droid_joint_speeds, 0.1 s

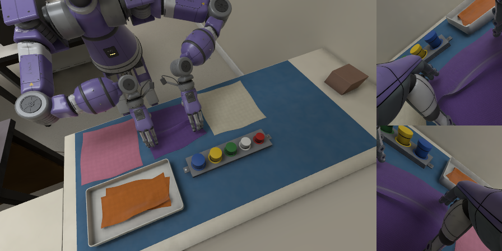R joints 97 14 -98 112 -149 93 -79, 440 62 33, 0 0 -100, 100 -1 0, 96, tips 15 -12 123, 21 101 126, 4 106 125, -13 104 123. L joints 74 72 -72 130 29 -63 70, 438 241 33, 0 0 -100, -100 1 0, 96, tips 15 11 123, 21 -106 124, 4 -106 125, -12 -104 123. Torso joints 410. Base. Camera 869 133 674, -53 11 -84, 34 94 -9

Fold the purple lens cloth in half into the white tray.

[0.02, 0.02, -0.01, 0.00, -0.04, -0.02, 0.00, 0.00, 0.000, 0.000, 0.000, 0.000, 0.000, 0.000, 0.000, 0.000, 0.000, 0.000, 0.000, 0.000, 0.02, -0.03, 0.01, -0.03, 0.02, -0.01, -0.02, 0.00, 0.000, 0.000, 0.000, 0.000, 0.000, 0.000, 0.000, 0.000, 0.000, 0.000, 0.000, 0.000, 0.000, 0.000, 0.000, 0.00]
